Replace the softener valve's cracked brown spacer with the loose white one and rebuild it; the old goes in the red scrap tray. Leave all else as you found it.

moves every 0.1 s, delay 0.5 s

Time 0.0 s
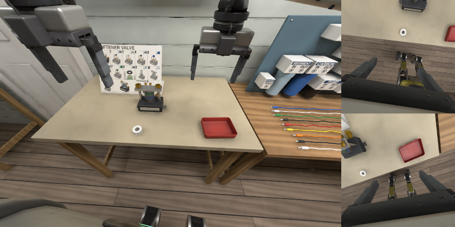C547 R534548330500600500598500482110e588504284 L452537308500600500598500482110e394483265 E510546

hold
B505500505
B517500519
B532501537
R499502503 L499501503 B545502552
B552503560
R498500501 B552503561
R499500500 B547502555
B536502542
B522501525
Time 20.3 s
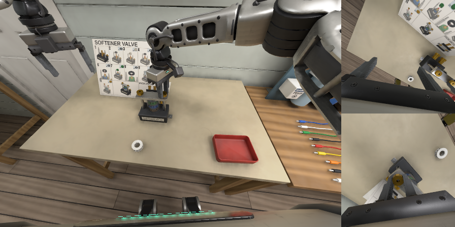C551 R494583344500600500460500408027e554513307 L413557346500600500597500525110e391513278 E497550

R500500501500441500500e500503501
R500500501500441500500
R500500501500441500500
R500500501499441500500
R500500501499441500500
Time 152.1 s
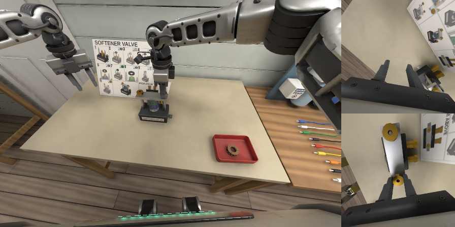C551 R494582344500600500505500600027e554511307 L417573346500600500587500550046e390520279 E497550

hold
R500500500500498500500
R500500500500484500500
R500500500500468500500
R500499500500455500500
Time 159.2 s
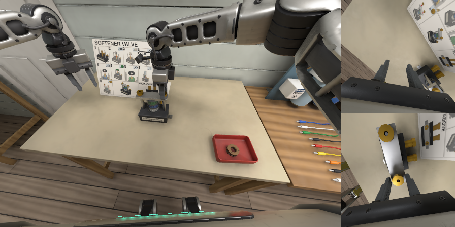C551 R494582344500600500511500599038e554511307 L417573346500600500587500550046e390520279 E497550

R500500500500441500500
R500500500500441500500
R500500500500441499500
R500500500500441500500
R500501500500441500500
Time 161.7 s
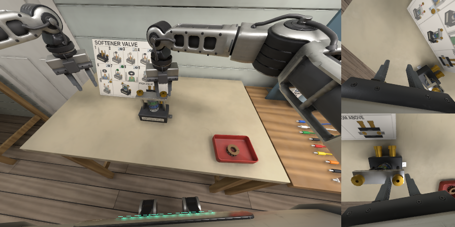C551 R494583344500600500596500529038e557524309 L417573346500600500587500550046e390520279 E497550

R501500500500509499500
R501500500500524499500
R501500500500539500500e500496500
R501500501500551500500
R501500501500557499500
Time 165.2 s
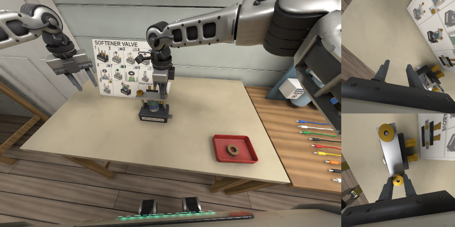C551 R494583344500600500511500599027e554512307 L417573346500600500587500550046e390520279 E497550

R500500500500454500500
R501500500500446500500
R500500500500442500500
R500501500500441500500
R500501500500441500500
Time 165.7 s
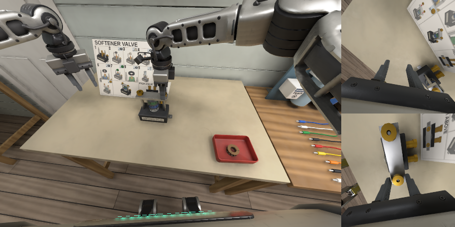C551 R494583344500600500494500600038e554513307 L417573346500600500587500550046e390520279 E497550

R500500500500441500500
R500500500500441500500
R500500500500441500500
R500500500500440500500
R500500500500440500500
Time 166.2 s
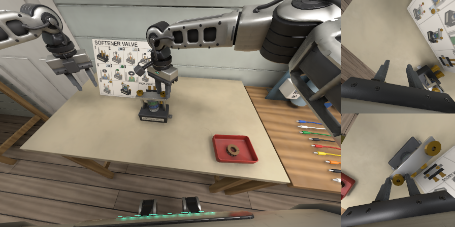C551 R494583344500600500411500545038e556516308 L417573346500600500587500550046e390520279 E497550

R500500500500441500500
R500500500500441500500
R500500500500441500500e500500500
R500500500500441500500
R500500500500441500500
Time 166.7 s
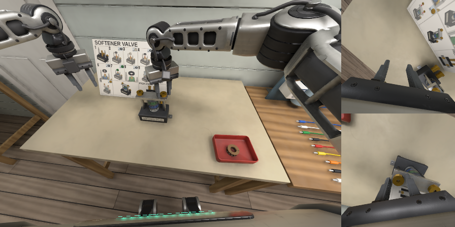C551 R494583343500600500421500439038e556520309 L417573346500600500587500550046e390520279 E497550

R500500500499441500500
R500500500499441500500
R500500500500441500500
R500500500500441500500
R500500500500441500500
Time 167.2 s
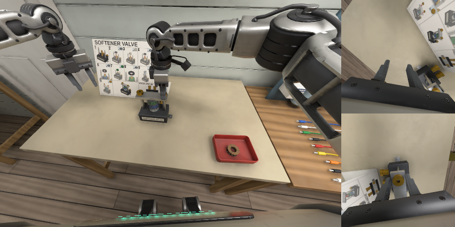C551 R494583343500600500520500402038e557521309 L417573346500600500587500550046e390520279 E497550

R500500500500441500500
R500500500500442500500
R500500500500449500500
R500500500500460500462
R500500500500478500500
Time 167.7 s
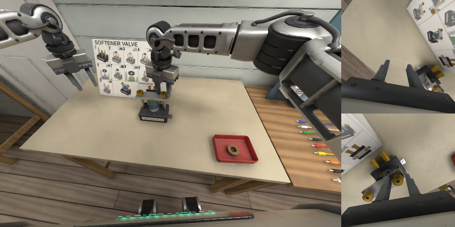C551 R494583344500600500597500475038e557523309 L417573346500600500587500550046e390520279 E497550

R500500500500493500500
hold
R500500501500503500500
R500500501500516500500
R500500501500531500500
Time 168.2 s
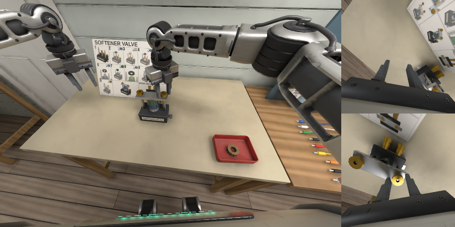C551 R494583343500600500579500561027e557524309 L417573346500600500587500550046e390520279 E497550

R501500501500546500500e499495500
R501500501500555500500
R501500501500559500500
R501500501500560500500
R501500501500560500500
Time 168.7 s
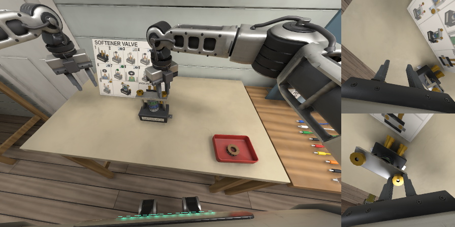C551 R494583344500600500587500550027e557524309 L417573346500600500587500550046e390520279 E497550

R501500501500560500500
R501500501500560500500
R501500501500560500500
R501500500500560500500e499495500
R501500500500560500500
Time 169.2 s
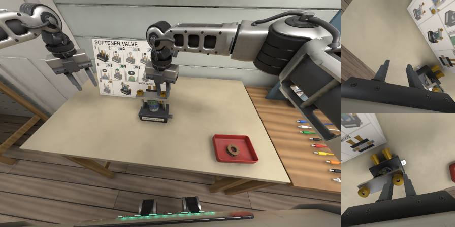C551 R494582343500600500587500450027e557522309 L417573346500600500587500550046e390520279 E497550

R501500500500560500500
R501500500500561500500
R501500500500561500500
R501500500500560500500e499493499
R501500500500559500500
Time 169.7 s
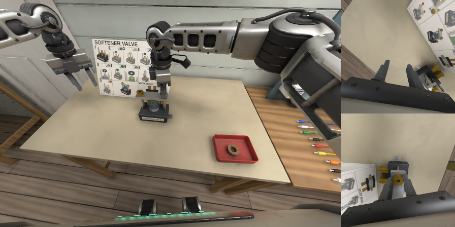C551 R494583343500600500493500400027e557521309 L417573346500600500587500550046e390520279 E497550

R501500500500559500500
R501500500500560500500
R501500500500560500500
R500500500500559500500
R500500500500559500500e497491498
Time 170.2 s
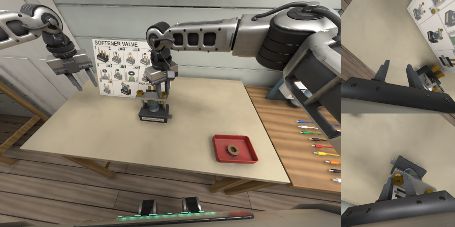C551 R494583344500600500407500463027e556518308 L417573346500600500587500550046e390520279 E497550

R500500500500559500500
R500500500500558500500
R500500500500550500500
R500500500500539500500
R500500500500522500500
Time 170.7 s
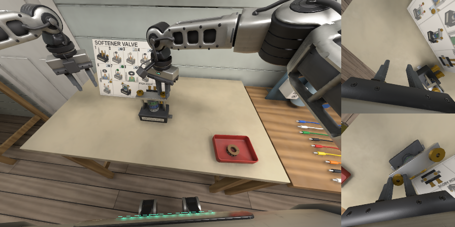C551 R494583344500600500426500568027e555515308 L417573346500600500587500550046e390520279 E497550

R500500500500508500500
hold
hold
R500500500500500500511
hold
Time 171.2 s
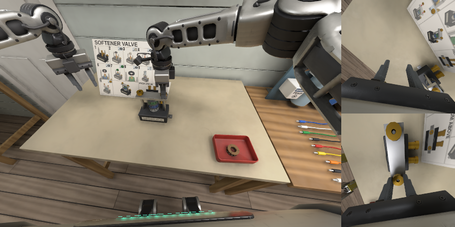C551 R494583344500600500507500600027e554512307 L417573346500600500587500550046e390520279 E497550

hold
hold
R500500500500498500500
R500500500500490500500
R500501500500479500500
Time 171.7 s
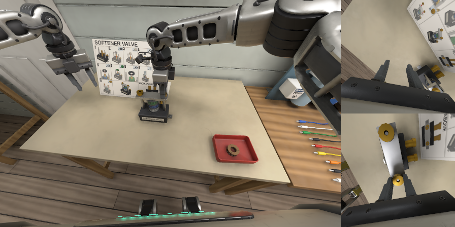C551 R494583344500600500511500599038e554512307 L417573346500600500587500550046e390520279 E497550

R500501500500463500500
R500500500500450500500
R500499500500444500500
R501500500500442500500
R500500500500442500500
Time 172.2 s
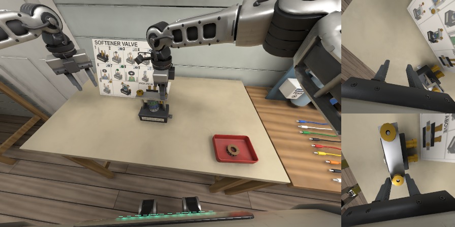C551 R494583344500600500500500600038e555513307 L417573346500600500587500550046e390520279 E497550

R500500500500443500500
R500500500500443500500
R500500500500442500500
R500500500500442500500
R500500501500442500500
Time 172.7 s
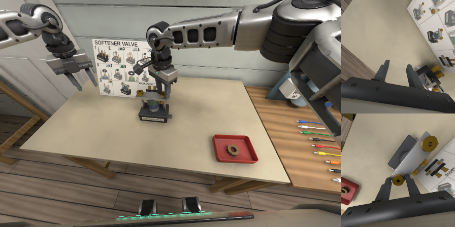C551 R494583343500600500417500556038e556516308 L417573346500600500587500550046e390520279 E497550

R500501500500443500500
R500500500500443500500
R500500500500442500500
R500500500500442500500e501501500
R500500500500443500500
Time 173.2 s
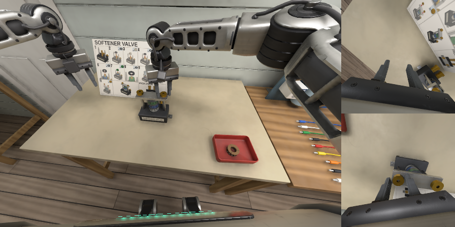C551 R494583344500600500412500452038e556519309 L417573346500600500587500550046e390520279 E497550

R500500500499443500500
R500500500499442500500
R500500500500442500500
R500500500500442500500
R500500500500445500500
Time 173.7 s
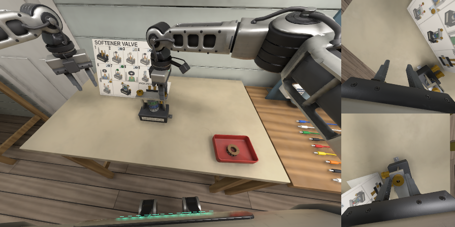C551 R494583344500600500501500400038e557521309 L417573346500600500587500550046e390520279 E497550

R500500500500457500500
R500500500500471500462
R500500500500486500500
R500500500500496500500
hold
